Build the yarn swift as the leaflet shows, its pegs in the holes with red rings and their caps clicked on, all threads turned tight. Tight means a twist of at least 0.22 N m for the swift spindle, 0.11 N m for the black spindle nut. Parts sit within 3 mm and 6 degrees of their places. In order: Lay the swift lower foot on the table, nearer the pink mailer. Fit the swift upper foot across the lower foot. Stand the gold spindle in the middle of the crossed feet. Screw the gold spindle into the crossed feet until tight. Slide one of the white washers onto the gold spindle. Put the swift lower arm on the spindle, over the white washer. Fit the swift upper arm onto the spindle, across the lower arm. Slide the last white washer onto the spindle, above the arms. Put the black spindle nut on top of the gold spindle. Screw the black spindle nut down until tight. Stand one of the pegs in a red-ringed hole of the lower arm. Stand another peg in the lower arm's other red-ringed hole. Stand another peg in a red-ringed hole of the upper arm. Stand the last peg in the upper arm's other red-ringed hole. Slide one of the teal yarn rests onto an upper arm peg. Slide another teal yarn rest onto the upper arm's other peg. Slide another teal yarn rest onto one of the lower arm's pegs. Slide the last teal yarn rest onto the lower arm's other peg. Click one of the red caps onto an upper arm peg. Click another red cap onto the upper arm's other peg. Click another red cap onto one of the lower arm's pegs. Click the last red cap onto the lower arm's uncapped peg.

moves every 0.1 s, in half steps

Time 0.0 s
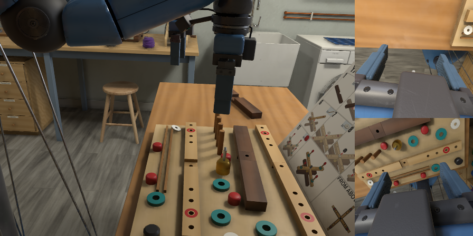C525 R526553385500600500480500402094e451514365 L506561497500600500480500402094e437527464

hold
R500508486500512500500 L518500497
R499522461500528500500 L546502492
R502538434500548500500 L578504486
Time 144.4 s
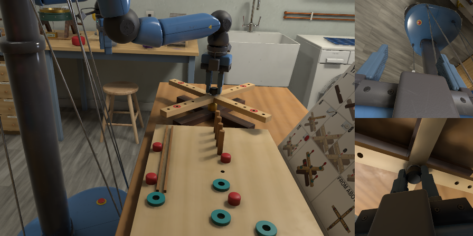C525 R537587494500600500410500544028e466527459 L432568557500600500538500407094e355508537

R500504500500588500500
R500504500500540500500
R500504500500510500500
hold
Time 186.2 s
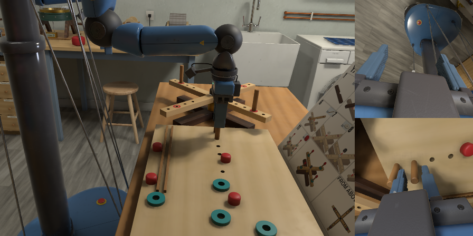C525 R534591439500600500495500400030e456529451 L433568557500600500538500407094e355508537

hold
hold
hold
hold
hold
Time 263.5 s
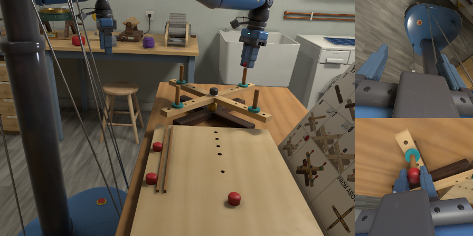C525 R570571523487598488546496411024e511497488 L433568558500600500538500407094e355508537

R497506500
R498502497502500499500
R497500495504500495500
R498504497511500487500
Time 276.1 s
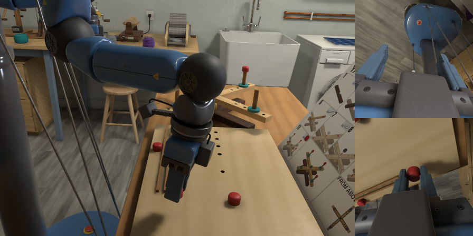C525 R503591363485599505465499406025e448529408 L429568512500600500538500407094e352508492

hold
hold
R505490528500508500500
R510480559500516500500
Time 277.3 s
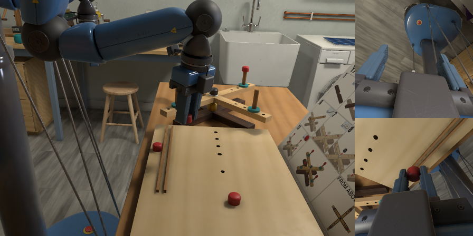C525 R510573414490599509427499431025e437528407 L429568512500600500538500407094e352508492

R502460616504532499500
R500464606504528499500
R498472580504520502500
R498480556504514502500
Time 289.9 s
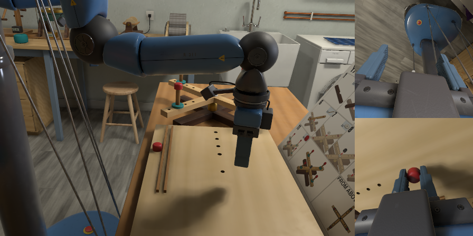C525 R540585388500600499474499403024e462528404 L429568512500600500538500407094e352508492

R541454608501476502500
R544456609502476499500
R542460610502476499500
R542460613501476502500
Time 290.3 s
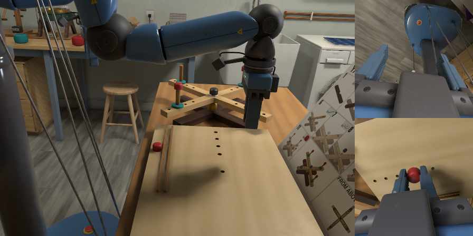C525 R549575413500600499492499400024e470526408 L429568512500600500538500407094e352508492

R543458612501476502500
R543458612502474499500
R540460611502474499500
R542462610501476502500
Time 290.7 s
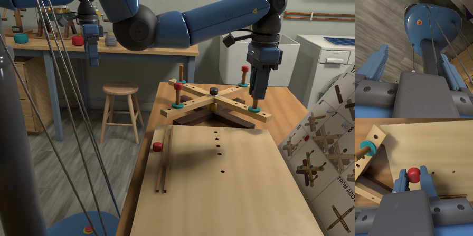C525 R558566438500600499511499401024e482522416 L429568512500600500538500407094e352508492

R541466608501476502500
R539474602502478499500
R529492578502484499500
R519506550502488499500
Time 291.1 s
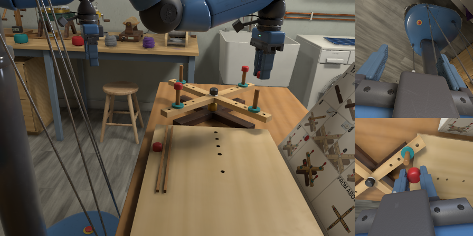C525 R566561460500600499527499404024e494514427 L429568512500600500538500407094e352508492

R508508521
R501502504
R499500498
hold
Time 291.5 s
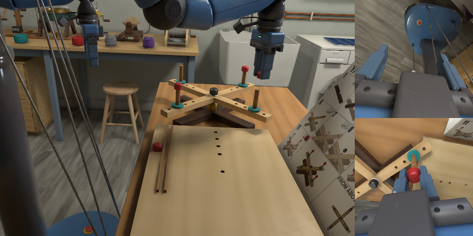C525 R567563463500600500530500404024e495513429 L429568512500600500538500407094e352508492

R500502500501500502500
R497512500506500505500
R496522498513500511500
R495528496515500514500
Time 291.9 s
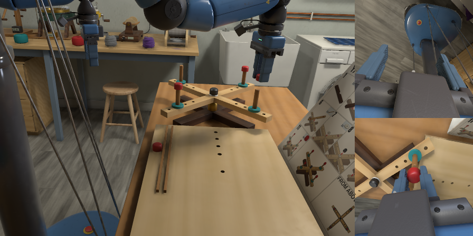C525 R566565463496600505529506405024e496513427 L429568512500600500538500407094e352508492

R495526496514500512500
R498524497511500509500
R499520498506500505500
R500512500502500503500
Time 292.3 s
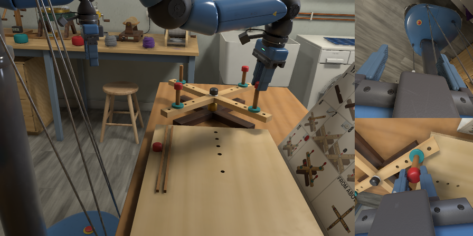C525 R566571462488598513529516406024e498512426 L429568512500600500538500407094e352508491

R498506501
R498502504499500498500
R496502505497500495500
R497502502487500489500
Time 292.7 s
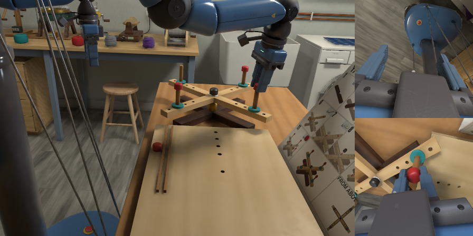C525 R565572463489599512529515405024e498512426 L429568512500600500538500407094e352508492

R498504501481500484500
R500506500484500484500
R502506499489500491500
R500504497495500496500
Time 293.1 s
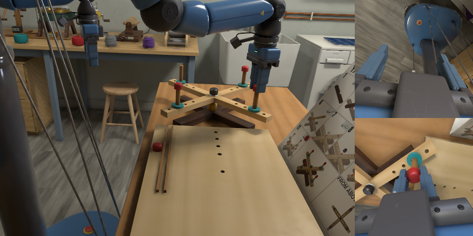C525 R565573463499600500530501404024e494514428 L429568512500600500538500407094e352508492

hold
hold
hold
R500510500
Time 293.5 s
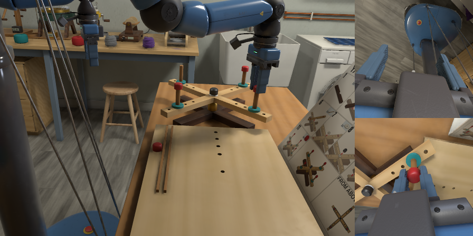C525 R566573462500600500530500404024e494514428 L429568512500600500538500407094e352508492

R500520500
R498522501
R500522500
R500522500
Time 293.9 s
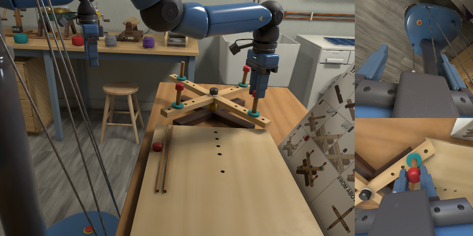C525 R566577462500600500530500404024e494514428 L429568512500600500538500407094e352507492

R497526500
R496532498
R496538498498500501500
R496536498
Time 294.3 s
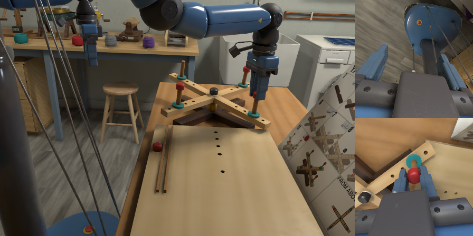C525 R566579462501600500530500404025e494514428 L429568512500600500538500407094e352507492

R494532499
hold
hold
hold
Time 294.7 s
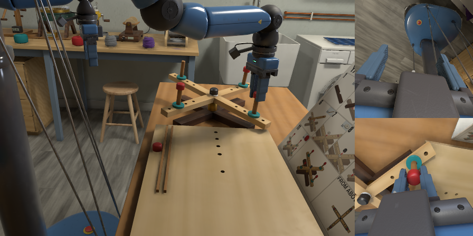C525 R566580463501600500530500404025e494514428 L429568512500600500538500407094e352508492

hold
hold
hold
hold
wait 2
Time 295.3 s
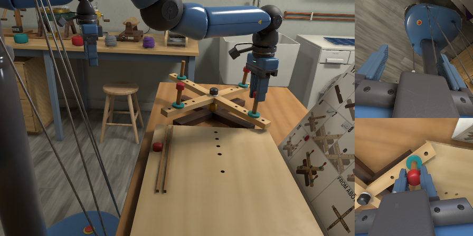C525 R566580463501600500530500404024e494514428 L429568512500600500538500407094e352508492

R493528497
R493530497
R493530497
hold
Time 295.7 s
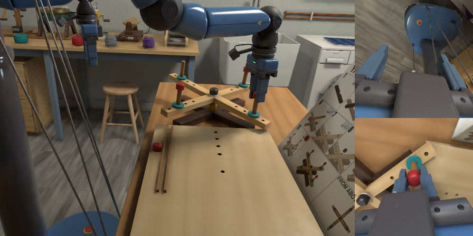C525 R566581463501600500530500404025e494514428 L429568512500600500538500407094e352508492

hold
hold
hold
R494524499
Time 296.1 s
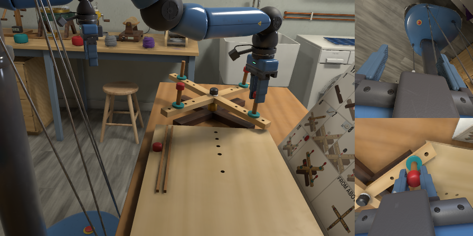C525 R566581463501600500530500404024e494514428 L429568512500600500538500407094e352508492

hold
hold
hold
R496528498
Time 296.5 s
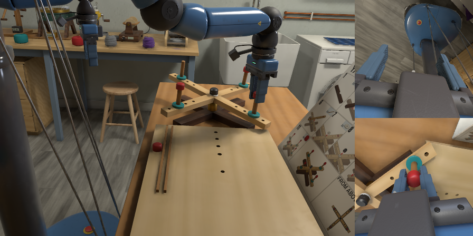C525 R566581463501600500530500404024e494514428 L429568512500600500538500407094e352508492

R496532498
R493532497
hold
hold
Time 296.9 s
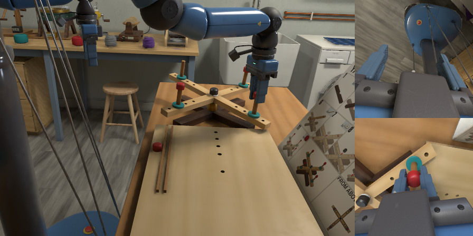C525 R566581463502600500530500404024e495514428 L429568512500600500538500407094e352507492

R493524497
R493514497
R493508497
R493502497
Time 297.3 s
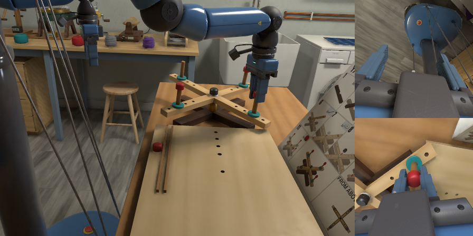C525 R566581463501600500530500404024e494514428 L429568512500600500538500407094e352508492

R493494497
R494488499
R496484501
R498484501
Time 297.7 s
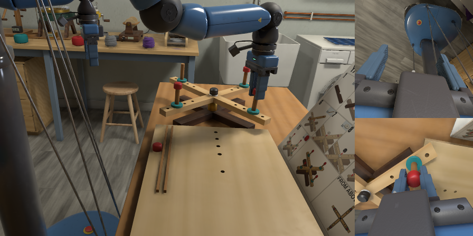C525 R565578462500600499530499404024e493515428 L429568512500600500538500407094e352508492

R498490501501502502500
R498496504501502502510
R498498504500500500503
hold
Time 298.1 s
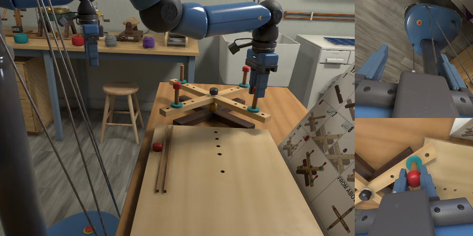C525 R565577462500600499529499404026e493515428 L429568512500600500538500407094e352508492

hold
R499500498501500502509
hold
hold
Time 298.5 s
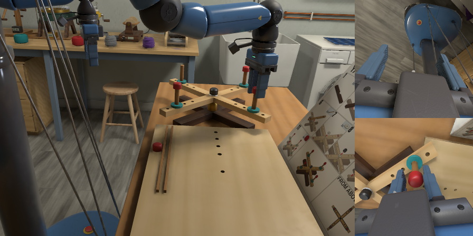C525 R565577463500600500529500404041e493514428 L429568512500600500538500407094e352508492

hold
hold
hold
R498476501
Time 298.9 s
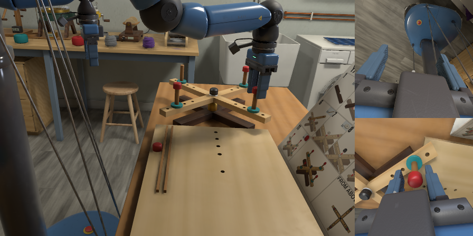C525 R565576462499600500529500404042e493514428 L429568512500600500538500407094e352508492

R497454500
R484454492502504496500
R466468480504508495500
R440488464504512492500
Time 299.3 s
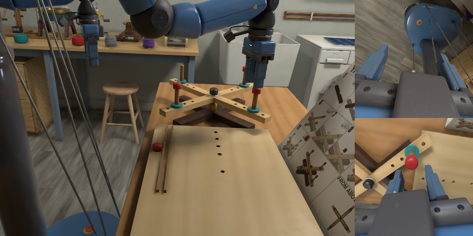C525 R560567460503600502525501403042e488518425 L429568512500600500538500407094e352508492

R416504452505516489500
R402518445504516492500
R399526445504514495496
R399532445502514499500
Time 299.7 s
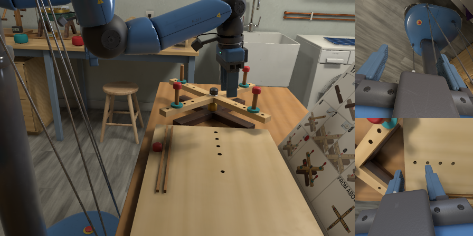C525 R538572447509600504514503401042e465527414 L429568512500600500538500407094e352508491

R400536446500514503500
R401536448498512504500
R399536449499512506500
R398538447499512506500
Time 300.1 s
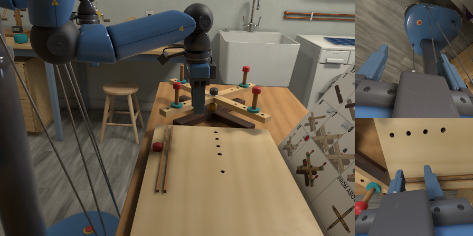C525 R516580435506600503504503400038e442528404 L429568512500600500538500407094e352508491

R398538447497510507500
R402538450497510507500
R410536454497508507500
R430528464497506507500
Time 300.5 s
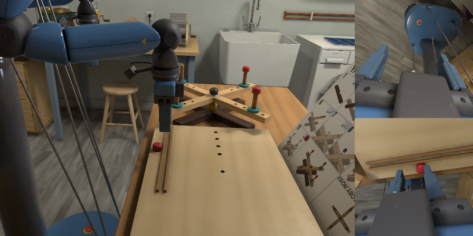C525 R495588424501600501497501400038e422524396 L429568512500600500538500407094e352508492

R454518477498504504500
R477508489
R493502497498502501500
hold
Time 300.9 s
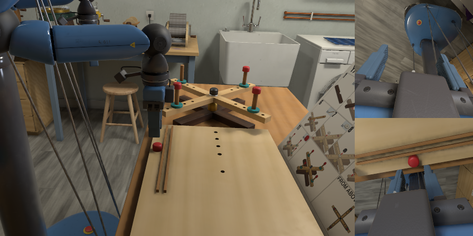C525 R491589422500600500495500400038e416522395 L429568512500600500538500407094e352508492

hold
R502532499
R503560498
R502558499
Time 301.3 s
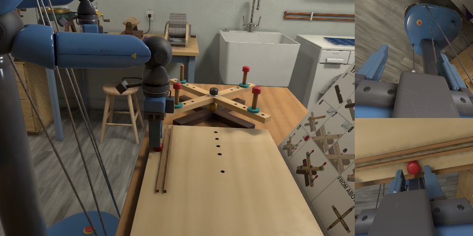C525 R491598422500600499495499400038e417522395 L429568512500600500538500407094e352508492

R501542502
R500522500
hold
hold
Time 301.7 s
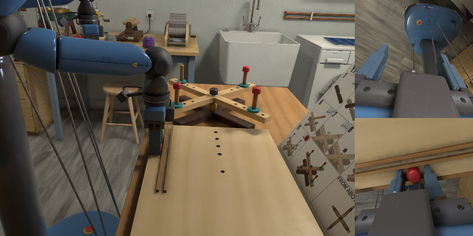C525 R491602422500600500495500400038e419523396 L429568512500600500538500407094e352508492

R500498500502500499462
hold
R500500500
hold
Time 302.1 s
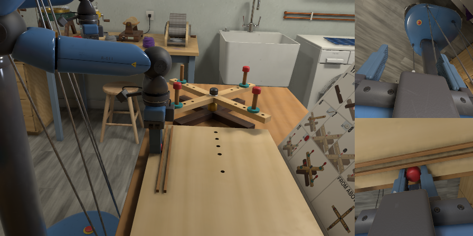C525 R491602422500600500495500400025e418523396 L429568512500600500538500407094e352508492

hold
hold
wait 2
R505474507500498500500
R516448518501494502500
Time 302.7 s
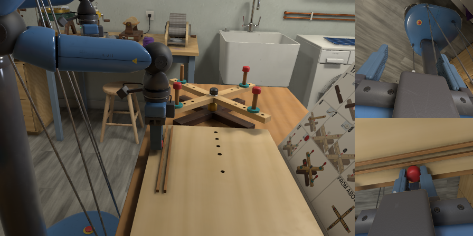C525 R492598423500600500496500400025e418523396 L429568512500600500538500407094e352508492

R537440545502488503500
R557444570504482502500
R562456573506480501500
R557472565506482501500
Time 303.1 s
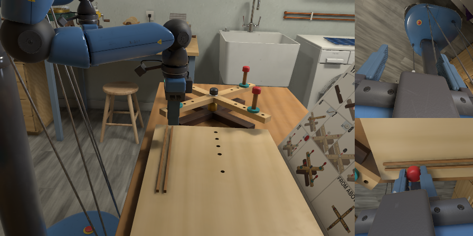C525 R504587437499600503509503400025e431526398 L429568512500600500538500407094e352508492

R541484547503488500500
R528488536503490500500
R533484550504486499500
R544478572504482499500
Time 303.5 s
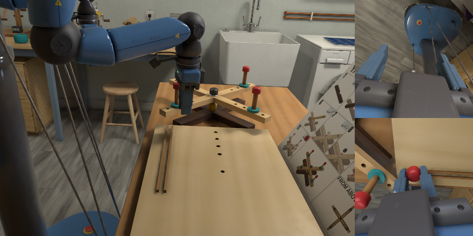C525 R512584448498600506520506402025e442528403 L429568512500600500538500407094e352508492

R548472594506476501500
R544470609507472500500
R530468614506470498500
R514468608504472499500
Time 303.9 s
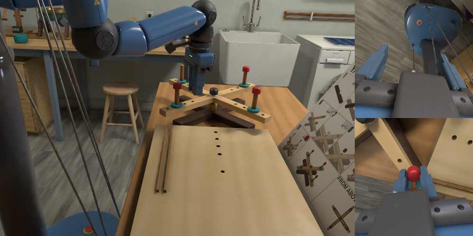C525 R519577472497600509540509409025e459528414 L430568512500600500538500407094e352508492

R500474586504478499500
R494482561502484499500
R492486550502486499500
R491484553502484499500
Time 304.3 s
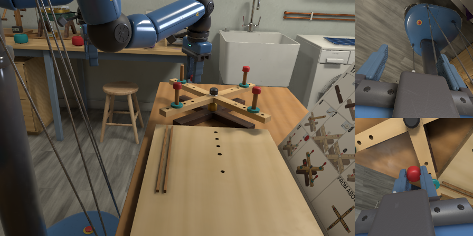C525 R518573487497599510552510415025e465526423 L429568512500600500538500407094e352508492

R489476577502478499500
R485468602500472497500
R481464607498470497500
R482464599495470496500
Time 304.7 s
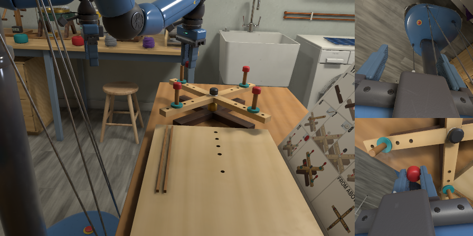C525 R514566508497600507569508428025e471521437 L429568512500600500538500407094e352508492

R485472572497476495500
R488478548498484497500
R490480544496484498500
R491482549493482497500
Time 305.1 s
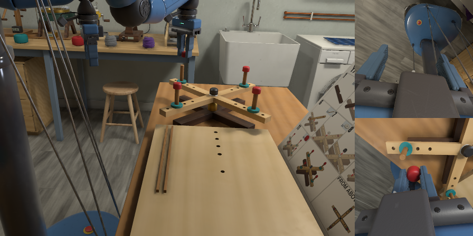C525 R512562519498600504578504437025e473515448 L429568512500600500538500407094e352508492

R491496546493482497500
R492510537496486498500
R495510521499492498500
hold
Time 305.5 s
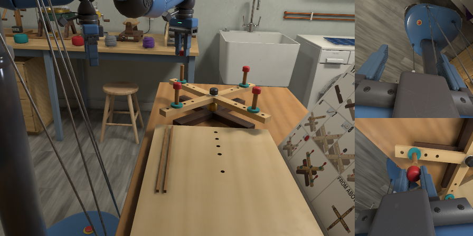C525 R510562527500600500584500446025e474510456 L429568513500600500538500407094e352508492

hold
hold
hold
hold
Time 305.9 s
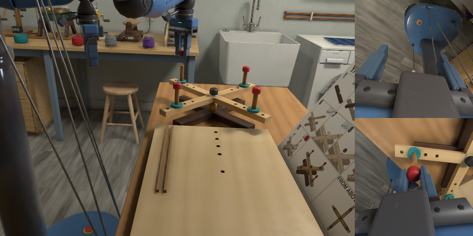C525 R510562527500600501584500446025e474510456 L429568512500600500538500407094e352508491

R498512501493500493500
R497524500486500488500
R497528500485500489500
R499526498487500489500
